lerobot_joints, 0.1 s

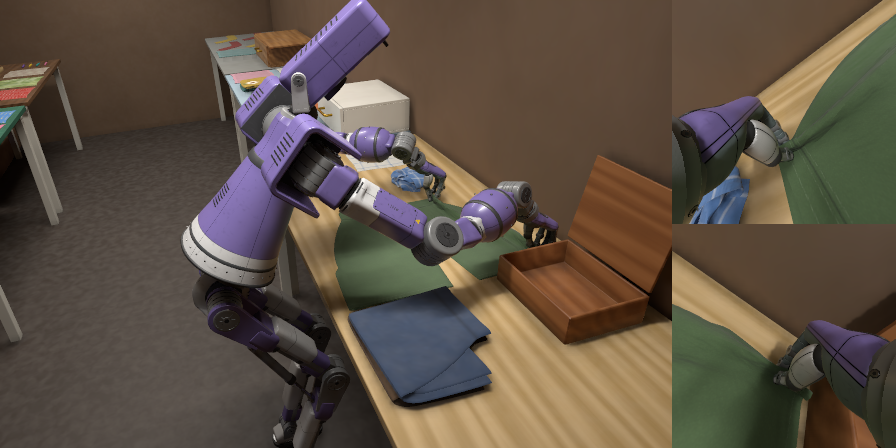R joints 79 25 -43 69 29 -64 29, 684 -187 17, 1 0 -100, 100 -1 1, 0, tips 16 35 125, 22 50 125, 6 48 125, -12 47 122. L joints 71 46 -53 101 33 -67 46, 574 209 18, 0 0 -100, -100 1 0, 2, tips 14 -36 125, 20 -52 126, 5 -53 126, -12 -47 122. Torso joints 386. Base. Camera -188 -1211 820, 24 84 -49, 95 -31 -5
{"right_j1.pos": 79.0, "right_j2.pos": 24.8, "right_j3.pos": -43.0, "right_j4.pos": 68.6, "right_j5.pos": 29.3, "right_j6.pos": -63.8, "right_j7.pos": 28.9, "right_grip.pos": 0, "right_thumb_x.pos": 16.4, "right_thumb_y.pos": 35.5, "right_thumb_z.pos": 124.9, "right_index_x.pos": 21.9, "right_index_y.pos": 49.5, "right_index_z.pos": 125.4, "right_middle_x.pos": 6.1, "right_middle_y.pos": 48.5, "right_middle_z.pos": 125.3, "right_ring_x.pos": -12.4, "right_ring_y.pos": 47.2, "right_ring_z.pos": 122.0, "left_j1.pos": 71.2, "left_j2.pos": 46.4, "left_j3.pos": -52.6, "left_j4.pos": 101.0, "left_j5.pos": 33.4, "left_j6.pos": -67.0, "left_j7.pos": 46.4, "left_grip.pos": 2, "left_thumb_x.pos": 14.3, "left_thumb_y.pos": -35.6, "left_thumb_z.pos": 125.1, "left_index_x.pos": 19.8, "left_index_y.pos": -51.7, "left_index_z.pos": 125.8, "left_middle_x.pos": 4.6, "left_middle_y.pos": -53.1, "left_middle_z.pos": 125.6, "left_ring_x.pos": -12.4, "left_ring_y.pos": -47.5, "left_ring_z.pos": 122.1, "t1.pos": 386.4, "forward.pos": 0.0, "left.pos": 0.0, "turn_left.pos": 0.0}

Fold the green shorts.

{"right_j1.pos": 79.2, "right_j2.pos": 25.0, "right_j3.pos": -42.9, "right_j4.pos": 69.0, "right_j5.pos": 29.4, "right_j6.pos": -64.4, "right_j7.pos": 28.9, "right_grip.pos": 0, "right_thumb_x.pos": 18.9, "right_thumb_y.pos": 69.7, "right_thumb_z.pos": 108.9, "right_index_x.pos": 18.2, "right_index_y.pos": 28.8, "right_index_z.pos": 115.7, "right_middle_x.pos": 5.1, "right_middle_y.pos": 38.4, "right_middle_z.pos": 120.1, "right_ring_x.pos": -12.4, "right_ring_y.pos": 47.0, "right_ring_z.pos": 122.0, "left_j1.pos": 71.2, "left_j2.pos": 46.5, "left_j3.pos": -52.6, "left_j4.pos": 101.0, "left_j5.pos": 33.4, "left_j6.pos": -67.2, "left_j7.pos": 46.4, "left_grip.pos": 0, "left_thumb_x.pos": 18.9, "left_thumb_y.pos": -71.6, "left_thumb_z.pos": 107.5, "left_index_x.pos": 19.5, "left_index_y.pos": -30.9, "left_index_z.pos": 116.0, "left_middle_x.pos": 5.2, "left_middle_y.pos": -42.5, "left_middle_z.pos": 119.8, "left_ring_x.pos": -12.3, "left_ring_y.pos": -47.6, "left_ring_z.pos": 121.9, "t1.pos": 386.1, "forward.pos": -0.1, "left.pos": -0.1, "turn_left.pos": 0.0}
